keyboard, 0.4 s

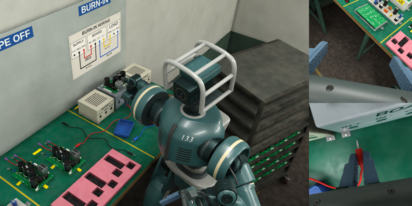R -90 1260 1563, -24 95 18, 57 -1 82, 11. L 96 932 590, -80 59 -9, -10 1 100, 110. Base. Camera 2116, 4 62 78, 100 -6 0

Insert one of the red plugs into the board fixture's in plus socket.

R> a13 f7 w9 i2 q1 j3 x11
